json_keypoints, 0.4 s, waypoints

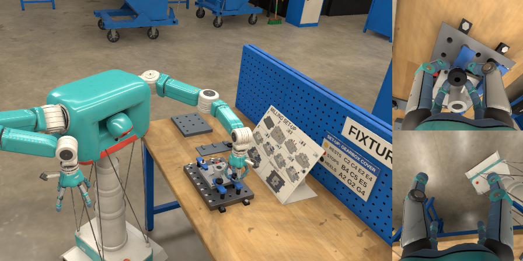R 289 -360 166, -1 0 -100, -17 98 0, 126, tips 0 -73 123, 72 0 123, 0 72 123, -72 0 123. L 617 225 96, 0 0 -100, 71 -70 0, 41, tips 0 27 123, 28 0 123, 0 -27 123, -27 0 123. Base. Camera 1200 -866 1079, -51 68 -53, 77 63 6
{"right": {"points": [290.3, -359.8, 286.2, 301.8, -431.7, 166.1, 276.4, -287.9, 166.3], "thumb": [0.0, -72.6, 123.2], "index": [72.4, 0.0, 123.3], "middle": [0.0, 72.4, 123.3], "ring": [-72.4, 0.0, 123.3]}, "left": {"points": [616.5, 225.0, 216.3, 638.5, 203.6, 96.4, 595.1, 246.5, 96.3], "thumb": [0.0, 27.4, 123.4], "index": [27.6, 0.0, 123.3], "middle": [0.0, -27.0, 122.8], "ring": [-27.0, 0.0, 123.0]}, "base": [0.0, 0.0, 0.000]}

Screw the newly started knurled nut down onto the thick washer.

{"right": {"points": [290.1, -359.7, 286.3, 301.7, -431.6, 166.2, 276.2, -287.8, 166.4], "thumb": [0.0, -72.5, 123.2], "index": [72.3, 0.0, 123.3], "middle": [0.0, 72.3, 123.3], "ring": [-72.3, 0.0, 123.3]}, "left": {"points": [617.2, 224.8, 216.3, 647.3, 228.0, 96.3, 587.0, 221.4, 96.4], "thumb": [0.0, 26.9, 123.8], "index": [27.7, 0.0, 122.5], "middle": [0.0, -27.1, 122.8], "ring": [-27.1, 0.0, 122.9]}, "base": [0.0, 0.1, 0.001]}
